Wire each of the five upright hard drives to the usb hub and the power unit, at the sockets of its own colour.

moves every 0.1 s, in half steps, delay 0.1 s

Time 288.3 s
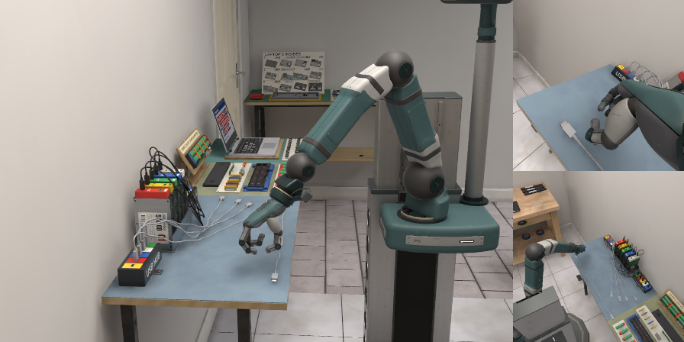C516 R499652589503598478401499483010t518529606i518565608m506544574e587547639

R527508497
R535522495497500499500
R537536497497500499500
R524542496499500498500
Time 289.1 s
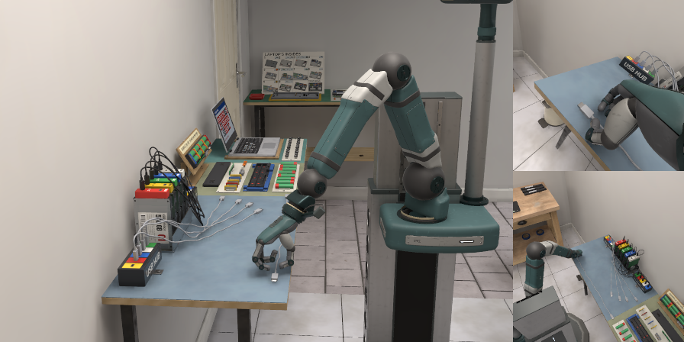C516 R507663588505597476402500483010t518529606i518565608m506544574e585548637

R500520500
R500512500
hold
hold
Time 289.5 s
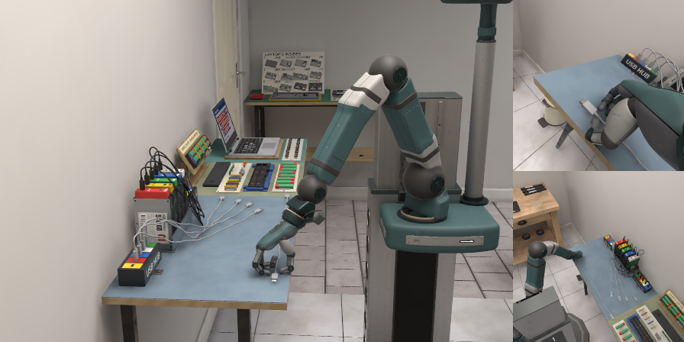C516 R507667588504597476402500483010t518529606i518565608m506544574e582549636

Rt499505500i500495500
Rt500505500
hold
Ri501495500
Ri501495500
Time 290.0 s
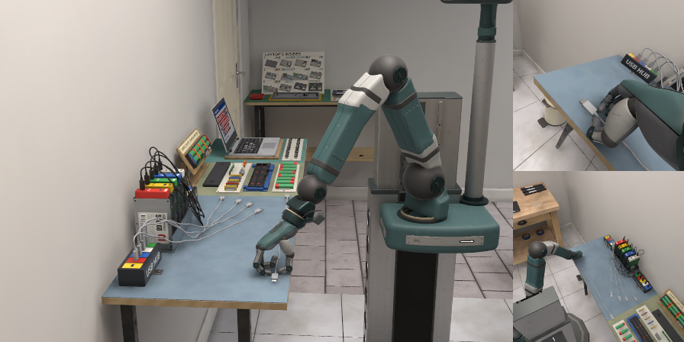C516 R507667588504597476402500483004t518533606i518561608m506543574e582549636

Rt500502500i501495500
Rt500502500i501495500
Rt500499500i500499500
Rt500501499i500498499m500500499
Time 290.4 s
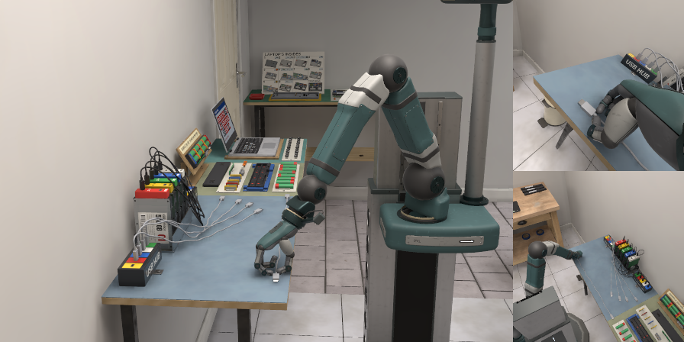C516 R506667588504597476402500483000t518535606i519557608m506544574e582549636

Rt500504498i500496498m500500497
Ri500495498
Rm500500497
Rm500500497
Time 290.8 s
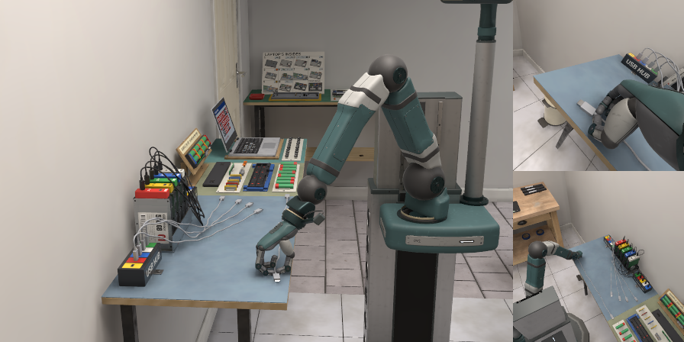C516 R507667588505597476402500483000t518537605i519554607m506544572e582549636

Rt500501500i500499500m500500497
Rm500500497
R500498500t500502500i500498500
R497486499i500497499
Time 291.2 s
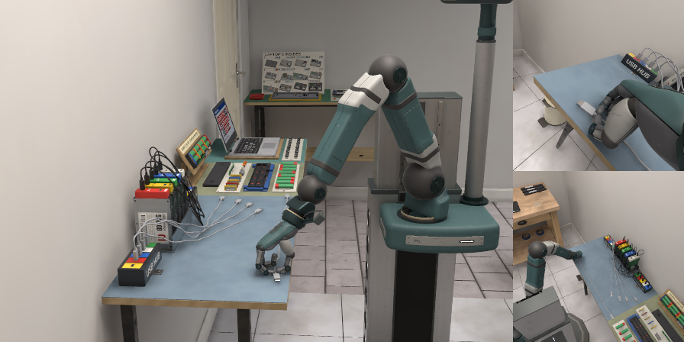C516 R507667588505597476402500483000t518537605i519553607m506544568e582549636

R493472500t500503499
R486456500502498503500
R477446498503494505500t501504498i501496498
R469442494508486512500m500501499
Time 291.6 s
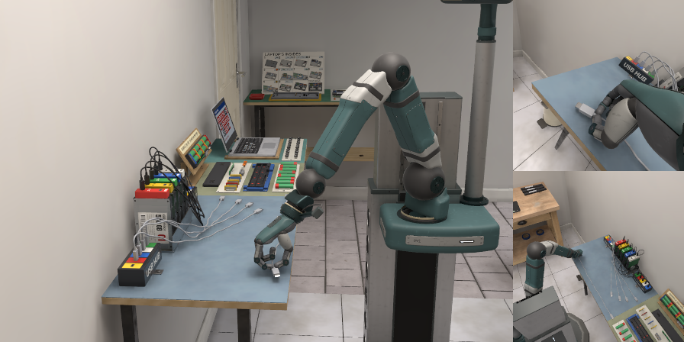C516 R505661588504597477402500482000t518537606i519553607m506544567e585548637

R463444491511478519500t501505498i501495498m500501498
R461448492514476524500t501506497i501495497m500501498
R461452492514476524500i501494497m500500497
R463454491517476525500t500507497
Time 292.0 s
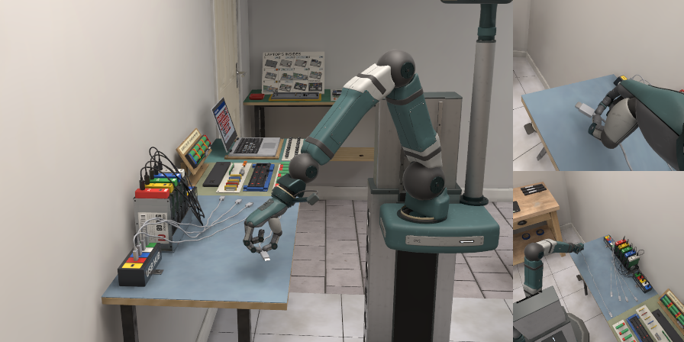C516 R497649587494599484406489468000t518537606i519553608m506545566e588546639

R463458491517476525500m500500498
R462464494517476525500
R462468494518478527500
R461470492518478527500
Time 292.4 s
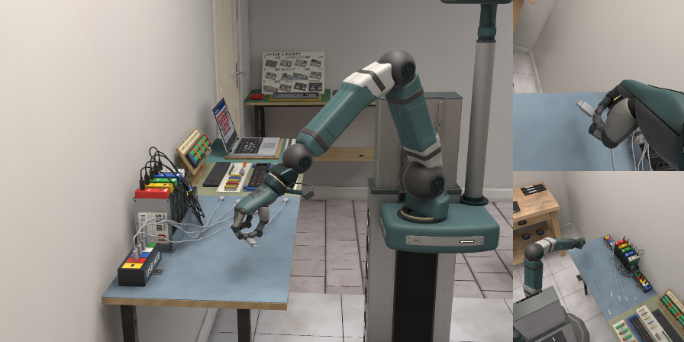C516 R488640585478597495416478450000t518538606i519553608m506545563e588546639

R459474493518480527500t501508496i501493495
R457476493518480527500t501507497i501493496
R458482495520482525500t501508496i502492495
R458486495521482527500t501510495i502491494
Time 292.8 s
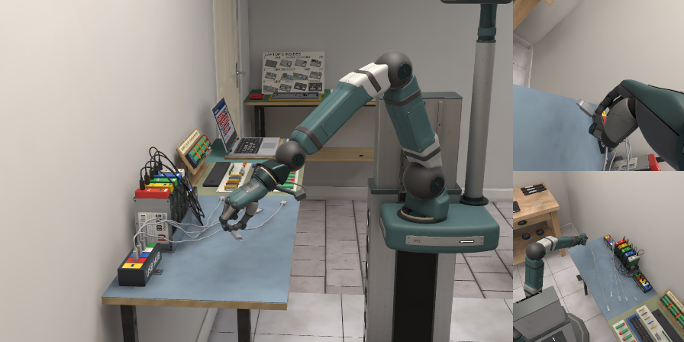C516 R479634584459591503431471434000t517538606i519553608m506545563e585547638

R455488494521482527500t502511494i502489493
R455492494521484527500t502513493i501488492
R455494494521486527500t502514492i502487491
R453498495522486529500i503486491
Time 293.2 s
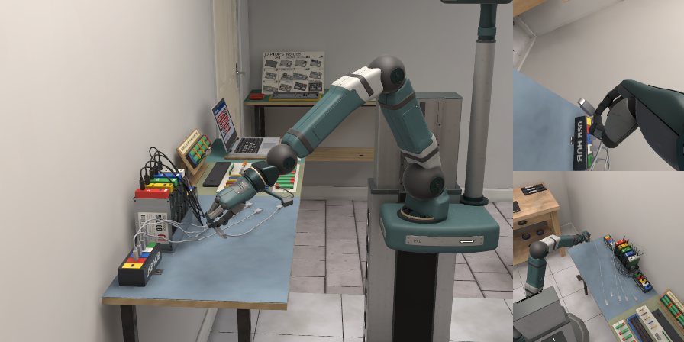C516 R468631583441580510446470421000t517538606i519553608m506545563e580550636

R452500496523486528500t502513492i503487491
R452504496523488528500t502514492i503486491
R452506496523490528500t502513492i503487491
R449506496525490529500t502514491i503486490
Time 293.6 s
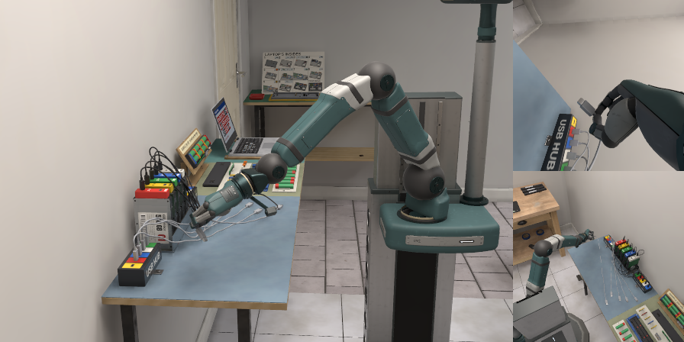C516 R457630583424564516460475412000t517538607i519553609m506545563e574554633

R447506497525492529500t502513492i503487491m500501499
R447506497523492528500t502512493i503489492
R445508496523494528500t502510494i502490493
R442508496526494528500t502509495i502491494
